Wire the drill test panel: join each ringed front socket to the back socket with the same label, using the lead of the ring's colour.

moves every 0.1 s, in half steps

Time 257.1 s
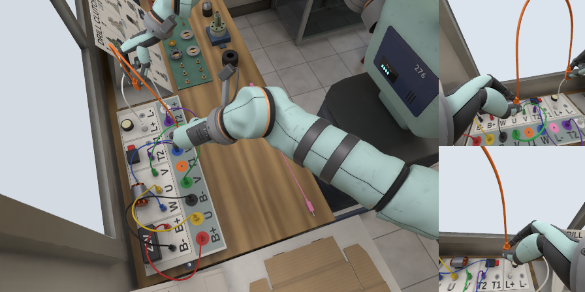C563 R448620351492578438401500512001t512531604i513550606m506538553e521596435 L476620321467579551584500554001t513470604i513450605m506462553e571580267

R465570464484502503500 L461572530513498511500
R488590486491502503500 L486590512508500507500e474558509
R501598496495502503500e495550494 L499596504506500506500t501488496i502511496e482562498
R504596499496502501500t501509497i501490496 L504596501505500504500t501492498i501507498
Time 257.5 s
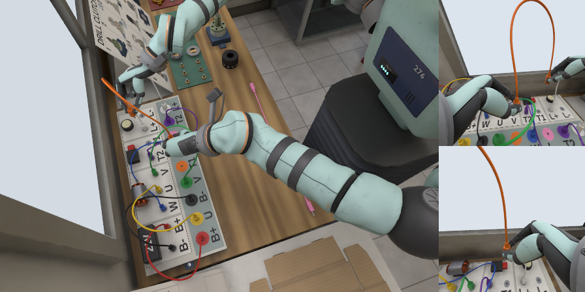C563 R443639346491573432401500513001t512531604i513550606m506538553e518607431 L469639325462573557584501554001t513470604i513450605m506462553e565592269

R504594499496502501500t501506499i501493498 L504594499504500501500t501494498i501506498
R502590501496500501500t501506498m500500501 L503590499504500501500m500500501
R502574501 L503574499
R504556499t501507498 L504556501e493544508
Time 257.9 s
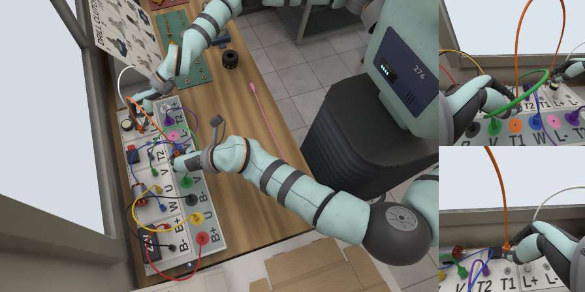C563 R443658346491571430401500513001t512530605i513550606m506538554e519618430 L469658325462571559584500554001t513470604i513450605m506462554e563607269

R506534502 L504536499499498502500e495528509
R506518500 L504520499
R504506501
hold
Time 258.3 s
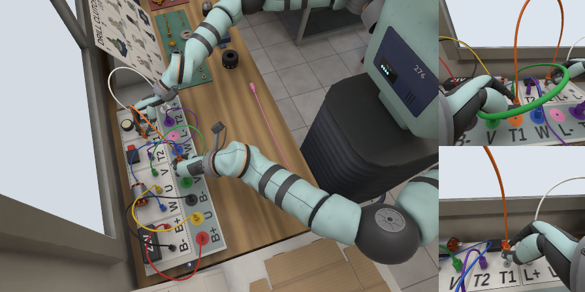C563 R443664346490571430401500513001t512530605i513550606m506538554e519621430 L470664325461571559584501555001t513470604i513450605m506462554e563611269

L503498499
hold
R504496499
hold
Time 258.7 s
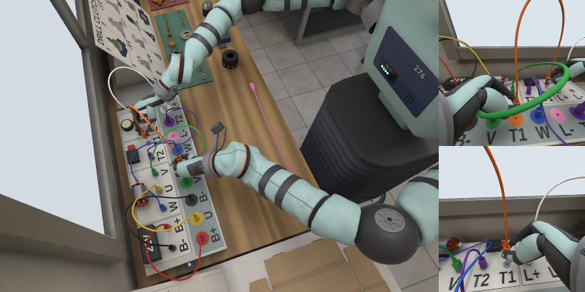C563 R443664346490571430401500513001t512530605i513550606m506538554e519621430 L470664325461571559584501555001t513470604i513450605m506462554e563612269

hold
hold
hold
hold
R504496499
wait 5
R504500499 L502500501
